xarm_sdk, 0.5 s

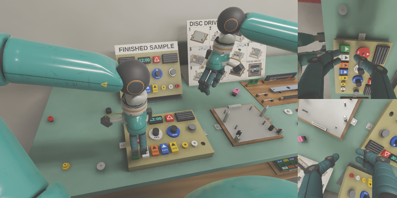R 521 -175 927, 0 0 -100, -50 86 0, 40, tips 0 -29 145, 12 28 146, -12 28 146. L 363 124 884, 2 -1 -100, 100 0 2, 30, tips 0 24 146, 12 -23 147, -12 -23 146. Base. Camera 69 153 1319, 73 -16 -67, -20 -98 1
right.set_servo_cartesian([521.2, -175.2, 927.2, -179.8, -0.1, -149.8])
right.set_gripper_position(268)
right.move_thumb(0.0, -29.1, 145.4)
right.move_index(11.5, 27.9, 146.4)
right.move_middle(-11.5, 27.7, 146.5)
left.set_servo_cartesian([362.7, 123.6, 883.7, 179.1, 0.6, 90.0])
left.set_gripper_position(203)
left.move_thumb(0.0, 24.3, 146.3)
left.move_index(11.5, -22.6, 146.7)
left.move_middle(-11.5, -23.1, 146.3)
base.move(0.0, 0.0, 0.0)

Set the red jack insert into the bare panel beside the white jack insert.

right.set_servo_cartesian([521.1, -175.1, 927.0, -179.8, -0.2, -149.8])
right.move_thumb(0.0, -29.2, 145.2)
right.move_index(11.5, 28.1, 146.2)
right.move_middle(-11.5, 28.1, 146.2)
left.set_servo_cartesian([443.6, 237.7, 884.2, 179.7, 0.0, 90.0])
left.set_gripper_position(182)
left.move_thumb(0.0, 22.3, 145.3)
left.move_index(11.5, -21.8, 146.8)
left.move_middle(-11.5, -21.3, 146.3)
base.move(0.1, -0.1, 0.0)
